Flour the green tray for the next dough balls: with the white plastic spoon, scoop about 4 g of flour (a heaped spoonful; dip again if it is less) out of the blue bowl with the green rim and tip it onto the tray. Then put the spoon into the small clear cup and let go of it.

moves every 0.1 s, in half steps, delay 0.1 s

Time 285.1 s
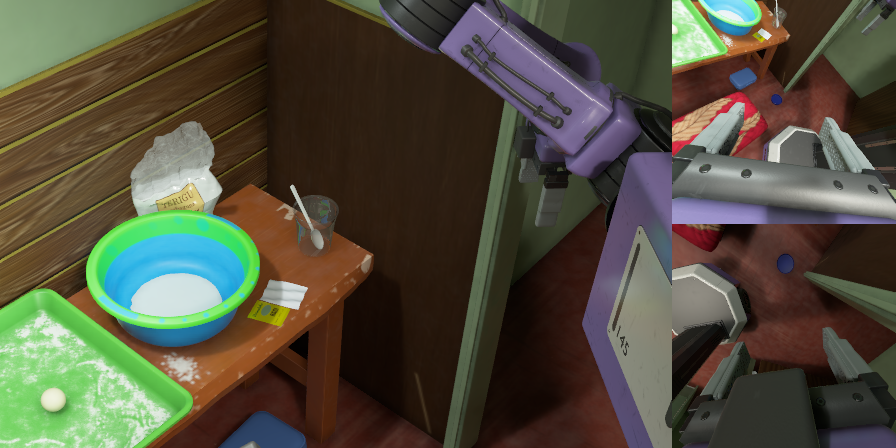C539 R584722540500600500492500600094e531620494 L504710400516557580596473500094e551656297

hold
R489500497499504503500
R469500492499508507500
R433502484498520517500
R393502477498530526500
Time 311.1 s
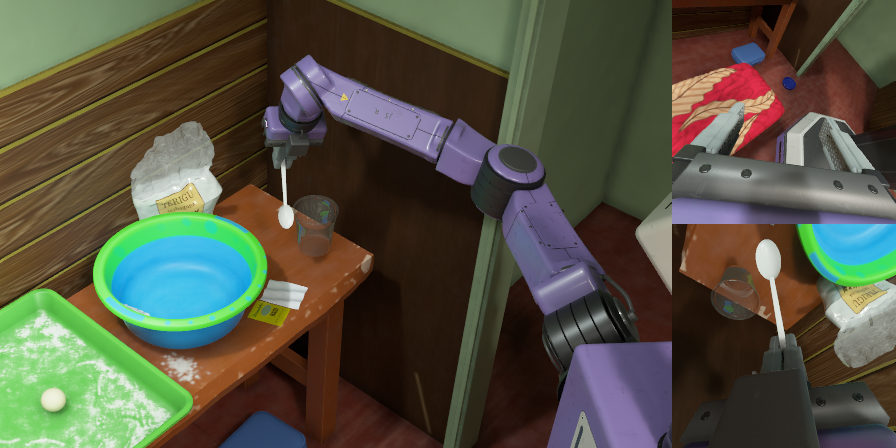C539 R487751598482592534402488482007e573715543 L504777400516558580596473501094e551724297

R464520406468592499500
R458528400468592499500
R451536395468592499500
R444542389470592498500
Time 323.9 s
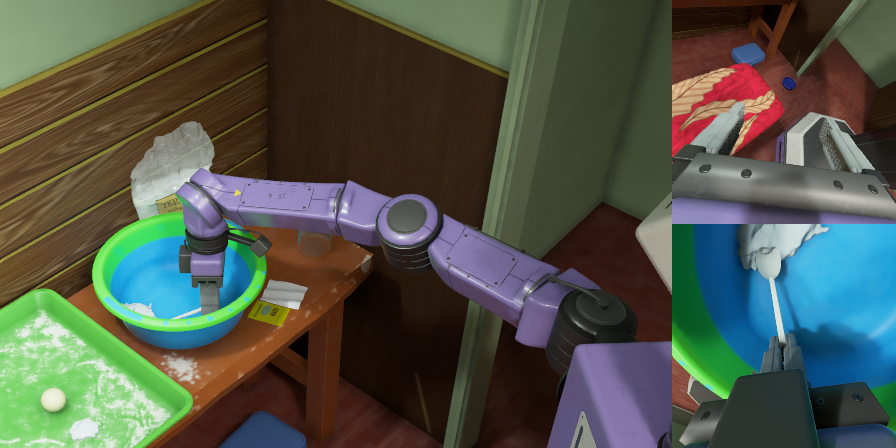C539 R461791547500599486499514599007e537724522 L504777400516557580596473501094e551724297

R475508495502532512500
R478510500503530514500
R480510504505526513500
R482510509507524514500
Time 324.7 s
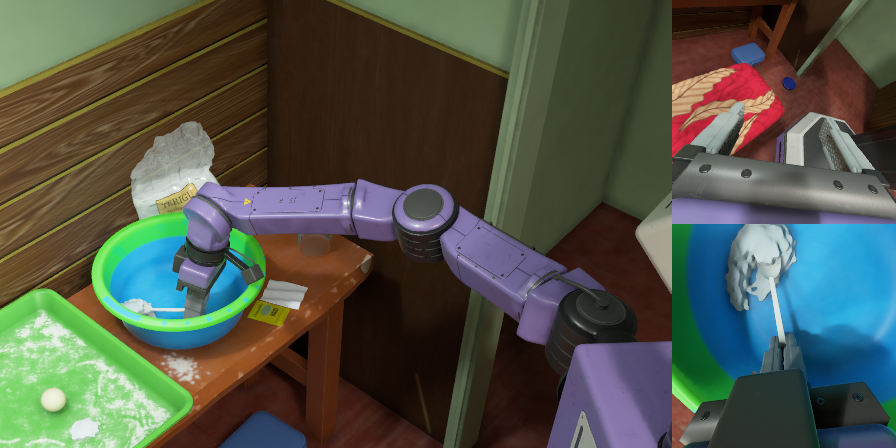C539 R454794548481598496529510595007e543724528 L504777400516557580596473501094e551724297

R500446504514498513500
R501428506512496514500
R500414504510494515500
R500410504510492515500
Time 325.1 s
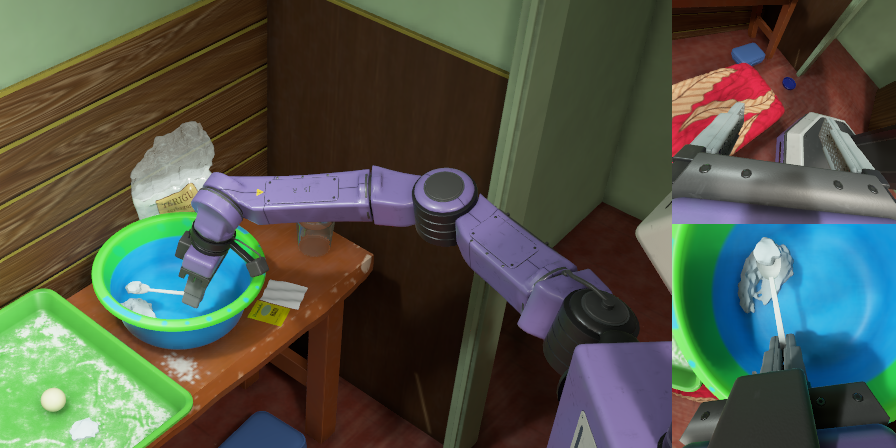C539 R454784549473596503527504596007e550720533 L504777400516557580596473500094e551724297

R497426504508494511500
R497446504505496509500
R499474503503498505500
hold
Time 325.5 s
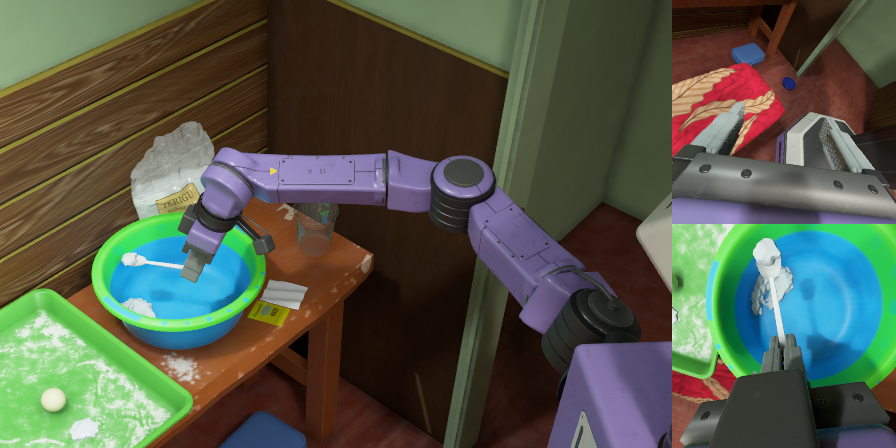C539 R454771549466594506523502597007e555716536 L504777400516557580596473500094e551724297

R500498500
hold
hold
hold
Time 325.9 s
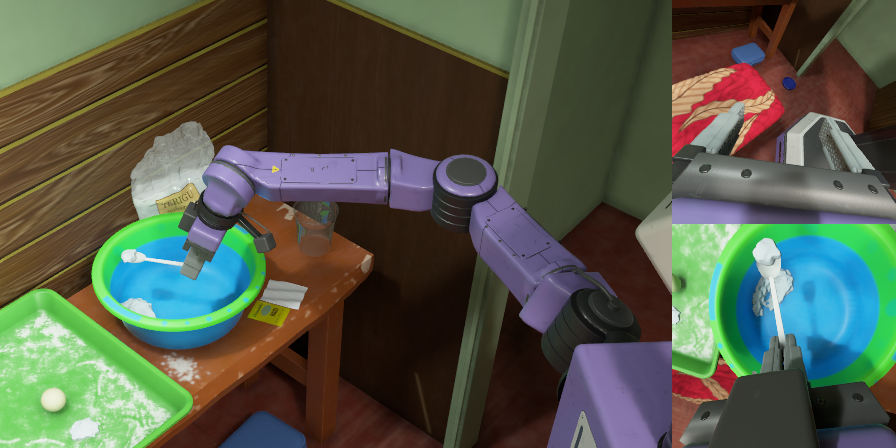C539 R454770549465594507523502597007e556716536 L504777400516557580596473501094e551724297

hold
hold
hold
hold
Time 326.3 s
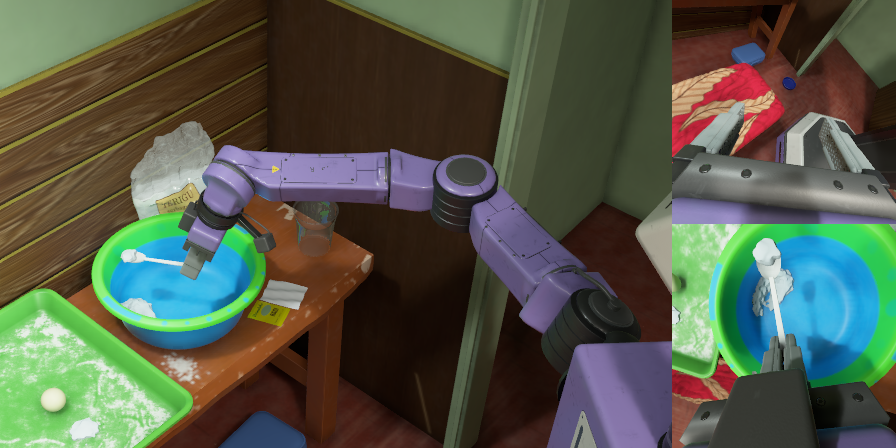C539 R454771549465594507523502597007e556716536 L504777400516557580596473501094e551724297

R500498491504494498500
R498496479506488494500
R494490458513474491500
R490486442519464488500
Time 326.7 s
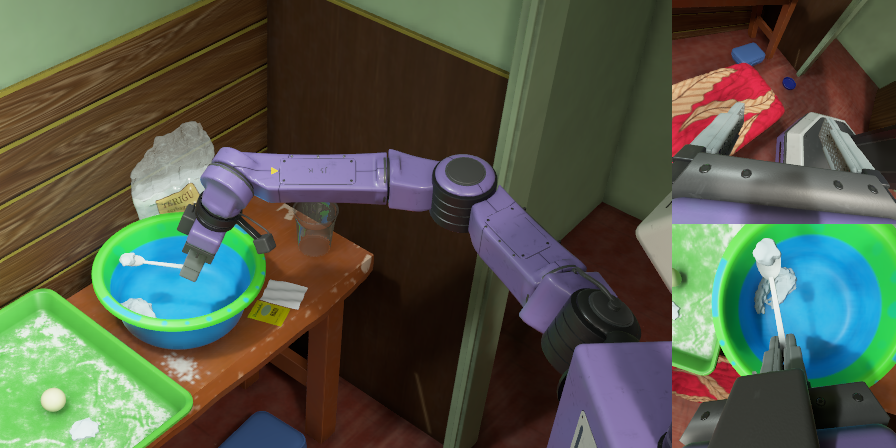C539 R453770547467594507519499598007e556716536 L504777400516558580596473501094e551724297

R487484423526452484500
R483484416529446482500
R480490411531442481500
R478500412531442481500
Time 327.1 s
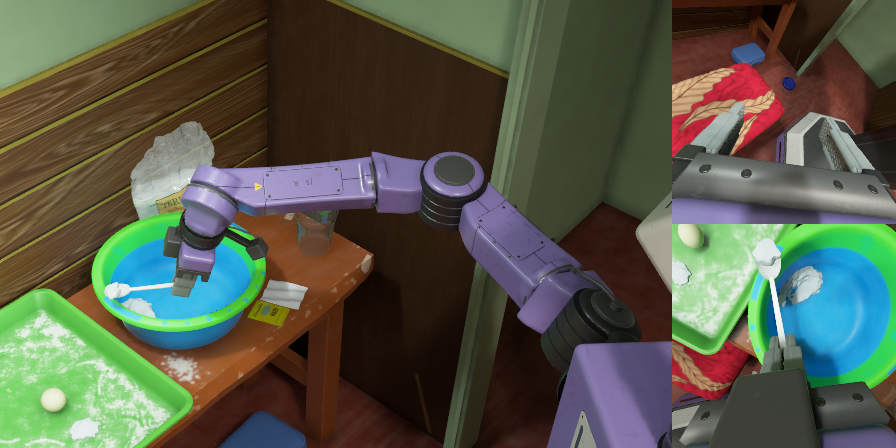C539 R451767534472595513488483598007e551713533 L504777400516557580596473501094e551724297

R479516416531444481500
R476528420533446481500
R477534431542456480500
R480530440552464479500
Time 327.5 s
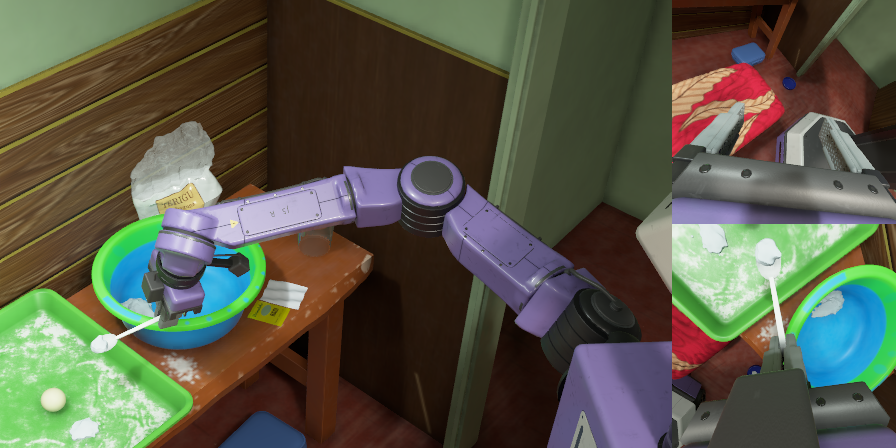C539 R447770519478595524454468583007e542709525 L504777400516558580596473501094e551724297

R486516451570476479500
R488502456585486480500
R489492458598494480500
R491488457603498482500
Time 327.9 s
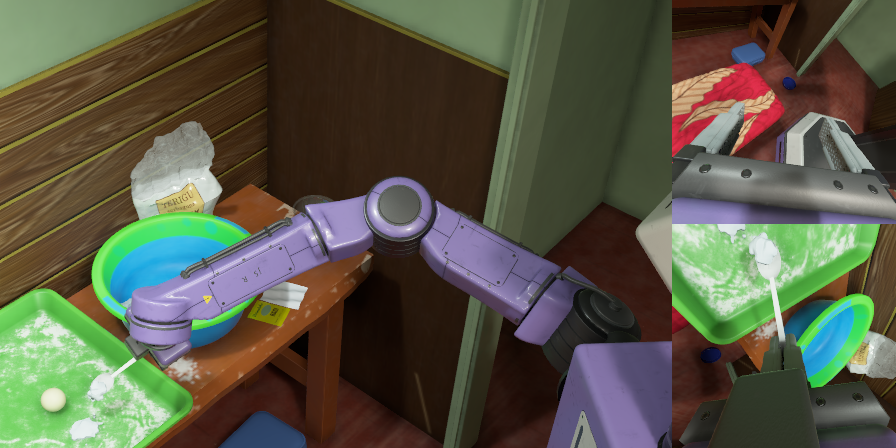C539 R444773511483579559437445556007e530706509 L504777400516558580596473501094e551724297

R491490453600500484500
R492492450588500487500
R493496456568500491500
R497498468545500495500
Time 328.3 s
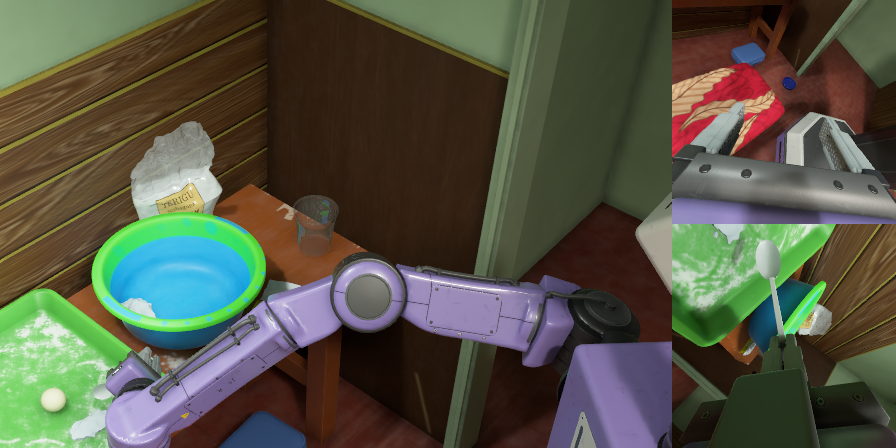C539 R443772502489534593431430518007e519713480 L504777400516558580596473501094e551724297

R498500483524500499500
hold
hold
hold
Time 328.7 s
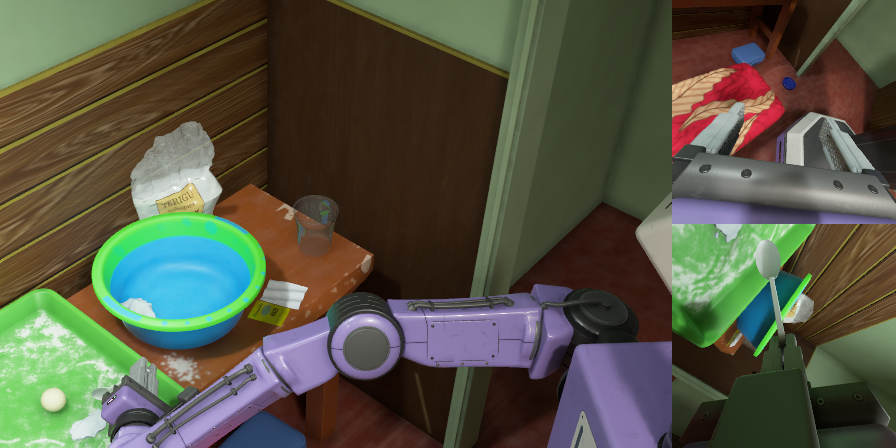C539 R442772499489520597430429507007e518721469 L504777400516557580596473501094e551724297

hold
hold
hold
hold
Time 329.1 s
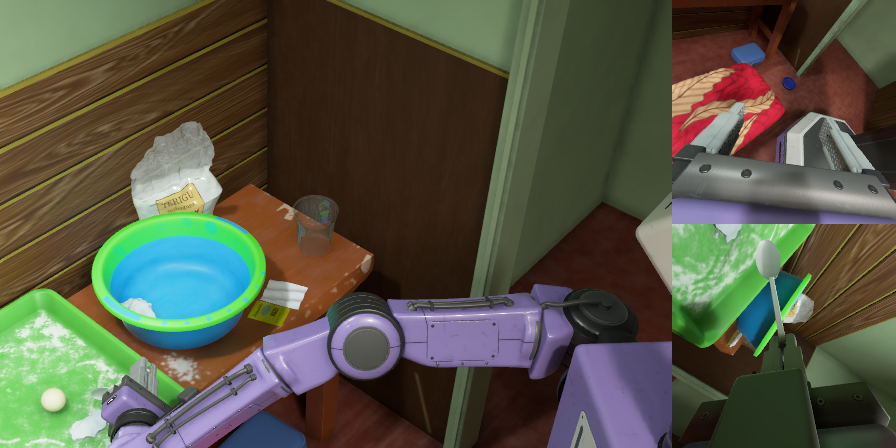C539 R442772499489520597430429507007e518721469 L504777400516557580596473501094e551724297

hold
hold
hold
hold
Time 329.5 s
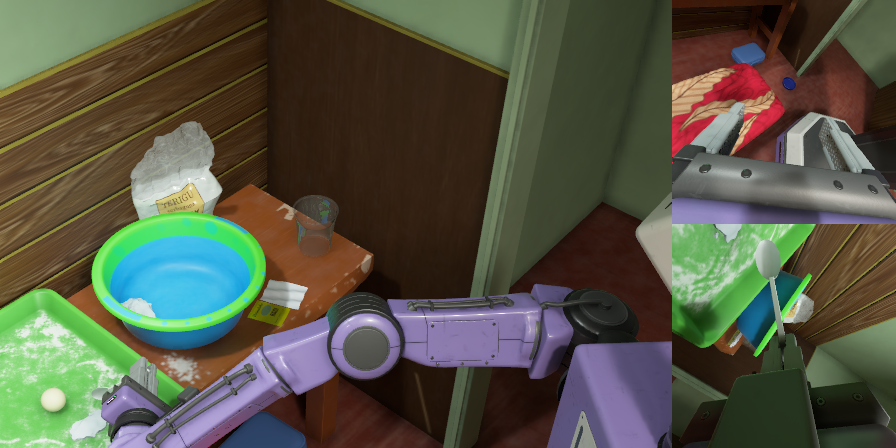C539 R442772499489520597430429507007e518721469 L504777400516557580596473501094e551724297

hold
hold
R502490508501498497500
R503480519500494496500
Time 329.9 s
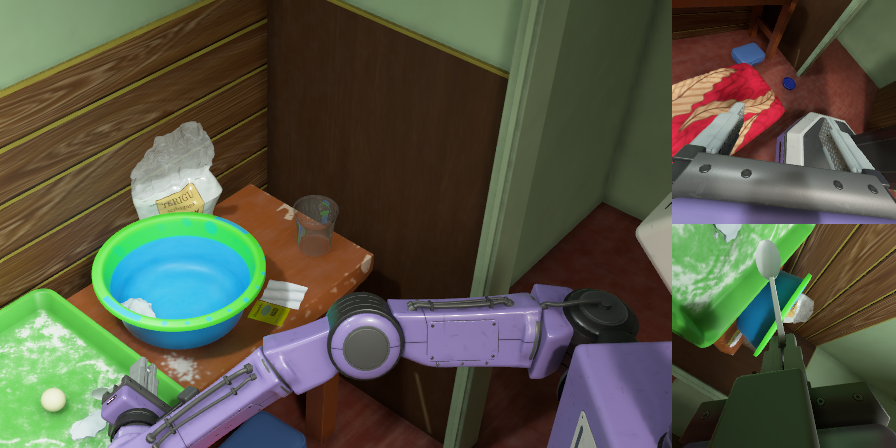C539 R442772499489520597430429507007e518721469 L504777400516557580596473501094e551724297

R504462538498490492500
R507448555495486487500
R509432572493482483500
R513422581494478480500
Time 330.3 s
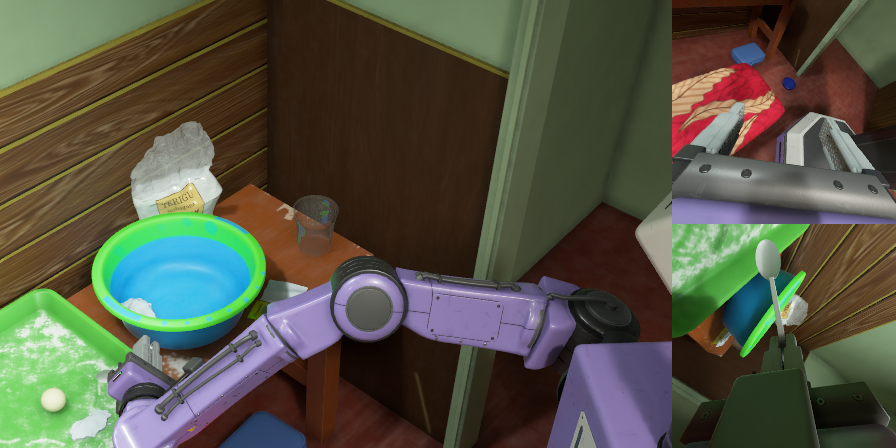C539 R443765507484522596425434503007e519712476 L504777400516557580596473500094e551724297

R515416585494476480500
R516416586494476480500
R517424588493476479500
R520434589495476478500e572442589
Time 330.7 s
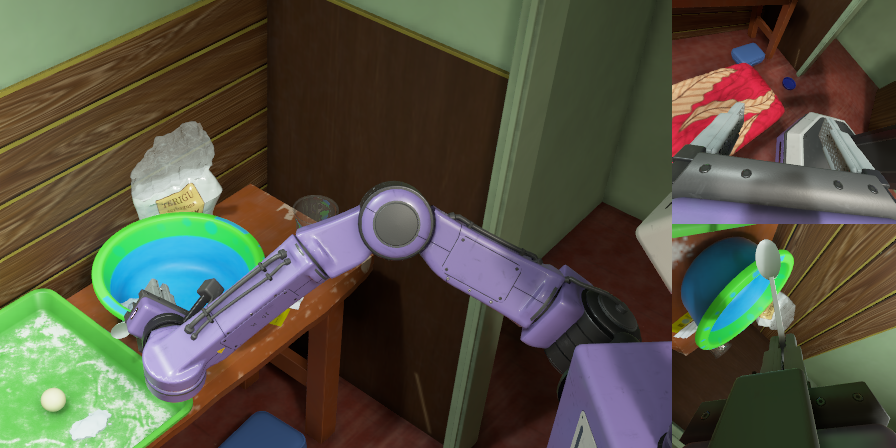C539 R445750522473528592418443493007e527694493 L504777400516557580596473500094e551724297

R523452594494474476500e577456590
R526470597494472476500e581472593
R529490602493470474500e588490598
R534504602493468474500e592506596
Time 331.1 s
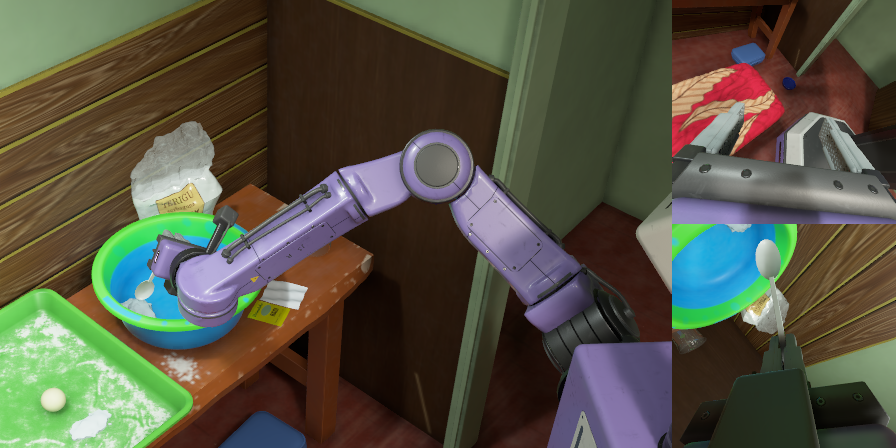C539 R449742538463537585413455481007e541686510 L504777400516557580596473500094e551724297

R536510603492466472500e594518593
R542508600492466472500 L500500500
R544504597492468472500
R547498593493470474500
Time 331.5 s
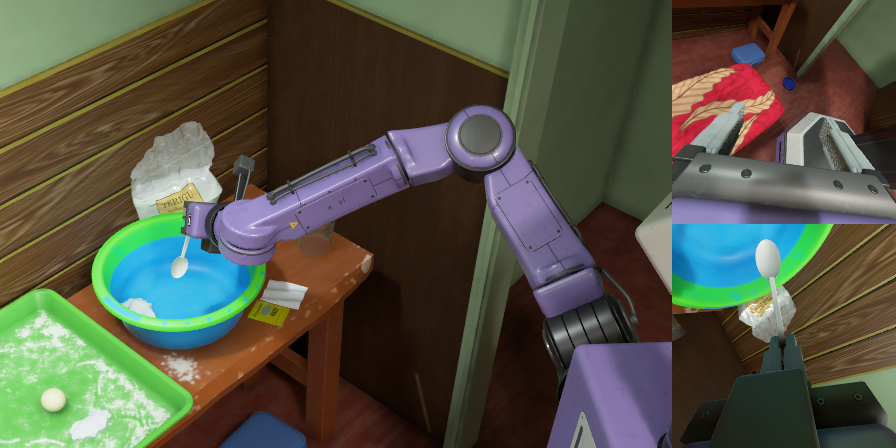C539 R456743557453548574412469464007e557688527 L504777400516557580596473500094e551724297

R541496582493470474500e574498529
R542494575494472476500e540426470
R546490575494474476500e511384426
R555484582492474477500e501394420
